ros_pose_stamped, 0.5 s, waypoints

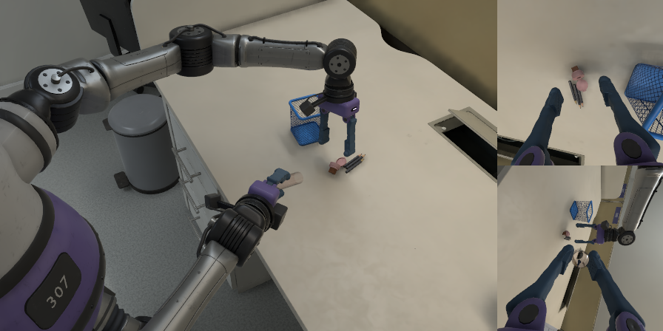R 454 314 936, 5 92 -38, 21 37 91, 23. L 516 576 821, 7 -20 -98, -87 47 -16, 62. Camera 651 -297 1643, -27 65 -71, 94 33 -6
right_pose: {position: {x: 0.4543, y: 0.3137, z: 0.9359}, orientation: {x: -0.101, y: -0.826, z: -0.553, w: 0.040}}
right_gripper: {position: 0.0231}
left_pose: {position: {x: 0.5157, y: 0.5759, z: 0.8212}, orientation: {x: 0.503, y: -0.858, z: 0.104, w: 0.020}}
left_gripper: {position: 0.0621}

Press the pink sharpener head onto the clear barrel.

right_pose: {position: {x: 0.4539, y: 0.3138, z: 0.9359}, orientation: {x: -0.101, y: -0.826, z: -0.553, w: 0.040}}
right_gripper: {position: 0.0002}
left_pose: {position: {x: 0.5144, y: 0.5714, z: 0.8075}, orientation: {x: 0.573, y: -0.812, z: 0.115, w: -0.016}}
left_gripper: {position: 0.0441}
